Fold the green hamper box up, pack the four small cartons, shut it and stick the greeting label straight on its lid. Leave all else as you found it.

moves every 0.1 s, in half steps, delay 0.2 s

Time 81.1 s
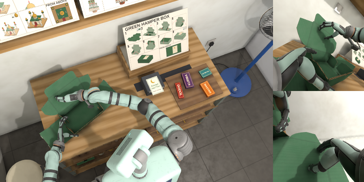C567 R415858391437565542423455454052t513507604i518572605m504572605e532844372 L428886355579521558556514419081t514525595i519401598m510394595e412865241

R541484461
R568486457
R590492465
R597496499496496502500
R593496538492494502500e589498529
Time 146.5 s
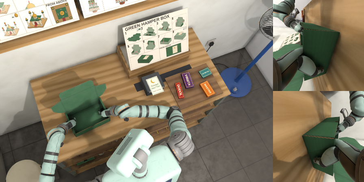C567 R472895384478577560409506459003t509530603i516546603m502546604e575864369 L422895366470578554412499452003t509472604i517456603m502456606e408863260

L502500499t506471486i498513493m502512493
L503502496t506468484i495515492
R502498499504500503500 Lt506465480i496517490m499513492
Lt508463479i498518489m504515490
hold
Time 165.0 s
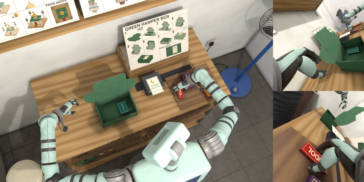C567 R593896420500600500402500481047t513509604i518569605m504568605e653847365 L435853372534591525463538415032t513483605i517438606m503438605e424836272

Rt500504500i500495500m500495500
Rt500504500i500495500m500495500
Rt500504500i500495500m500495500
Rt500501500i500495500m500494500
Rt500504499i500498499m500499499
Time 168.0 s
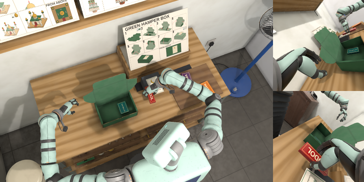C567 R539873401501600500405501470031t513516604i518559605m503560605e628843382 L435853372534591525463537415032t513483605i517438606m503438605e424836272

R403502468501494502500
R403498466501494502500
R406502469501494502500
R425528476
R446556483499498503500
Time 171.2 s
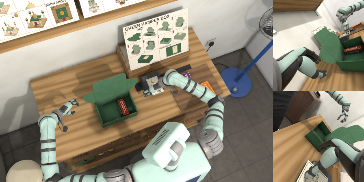C567 R548874407497599510405500468081t512492604i518586605m503586605e634844379 L435854371534591525463538415032t513483605i517438606m503438605e424836272

R597508547504504500500
R595512548504504500500
R595516548504504500500
R594520546504502500500
R593522547505502502500
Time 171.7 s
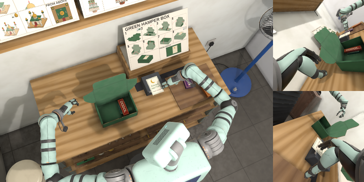C567 R575876421496599514404500472081t512492604i518586605m503586605e649841372 L435853372534591525463538415032t513483605i517438606m503438605e424836272

R593524547507504501500
R594524546506504499500
R588520543504504500500
R552510527
R517502508
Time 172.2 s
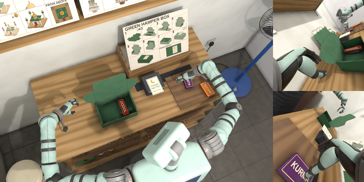C567 R601883435495598519403500475081t512492604i518586605m503586605e653841368 L435853372534591525463538415032t513483605i517438606m503438605e424836272

hold
hold
R496524497501504497500t500504500i500497500m500497500
R494550496501506497500t500507500i500495500m500495500
R494548496t500506500i500495500m500495500
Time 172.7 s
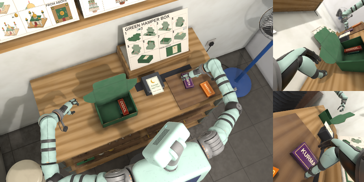C567 R608884438495598520403500476081t512492604i518586605m503586605e653840369 L435853372534591525463538415032t513483605i517438606m503438605e424836272

R499534498t500506500i500495500m500495500
R501520497t500506500i500495500m500495500
R501506497t500506500i500495500m500495500
Rt500506500i500495500m500495500
R499498498t500506500i500495500m500495500
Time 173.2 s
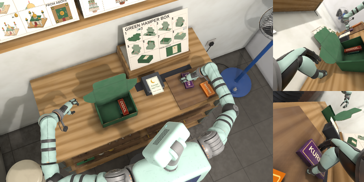C567 R608895438496598520402501478065t513501604i518578605m503579605e651846368 L435853372534591525463537415032t513483605i517438606m503438605e424836272

Rt500501500i500495500m500495500
Ri499500500m500495500
Rt500505500i500498500m500499500
Rt501515500i500493500m500498500
Rt501523498i500487499m500495499
R501494497t501523497i499486499m500493499
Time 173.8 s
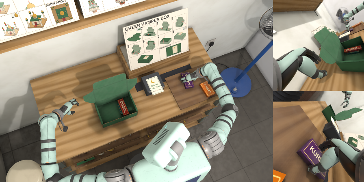C567 R607896438496598520402501478055t513505604i518573605m503573605e650846368 L435853372534591525463537415032t513483605i517438606m503438605e424836272

R501484497i499485499m500492499
R501470497
R499444498
R499428498
R501448497
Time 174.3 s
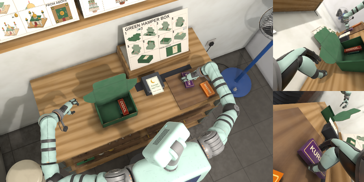C567 R607891438496598520402501478053t513508604i517573605m503573605e651845368 L435853372534591525463537415032t513483605i517438606m503438605e424836272

hold
hold
hold
R461484478500498500500
R422472457500496500500
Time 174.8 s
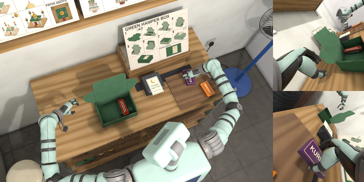C567 R607883438496598520402501478053t513508604i517573605m503573605e654840368 L435853372534591525463537415032t513483605i517438606m503438605e424836272

R411470447
R409470447501496502500
R410470449e481510511
R408472450499496503500
R410474449499494503500
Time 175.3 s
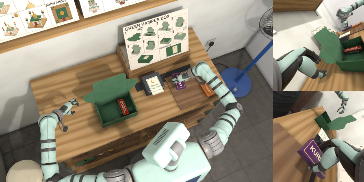C567 R584876426496598521403501475053t513508604i517573605m503573605e653841369 L435853372534591525463538415032t513483605i517438606m503438605e424836272

R410478449
R410484449500496500500
R407490448500496500500
R408494450501496502500
R410496449499496503500e438522522
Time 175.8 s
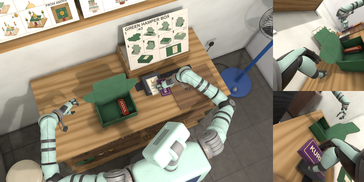C567 R561872413496598521404502472053t513508604i517573605m503573605e645842374 L435853372534591525463537415032t513483605i517438606m503438605e424836272

R410502449499496503500e431526519
R408508450501496502500e428524516
R407508453501494502500e421520515
R405504458e416518513
R405502462501496502500e410512511
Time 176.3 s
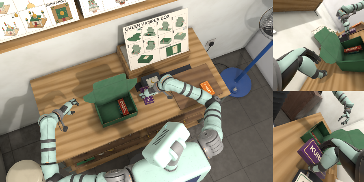C567 R535874400494598520405501468053t513508604i517573605m503573605e628847379 L435853372534591525463537415032t513483605i517438606m503438605e424836272

R404500465501494502500e408508505
R404498465e405504500
R404500465501496502500
R404510465501496502500 L504496498
R407522466
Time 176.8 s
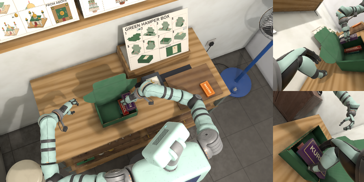C567 R507875390493598520407501464053t513508604i517573605m503573605e603850382 L435854372534591525463537415032t513483605i517438606m503438605e424836272

R419536469499498503500
R433552474
R451570481501500502500
R472576487
R489556492
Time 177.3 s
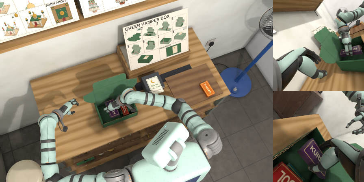C567 R484886382493598519408500462053t513508604i517573605m503573605e581851376 L435854372534591525463538415032t513483605i517438606m503438605e424836272

R499530498
R504512500t500521497i500485499
hold
hold
hold
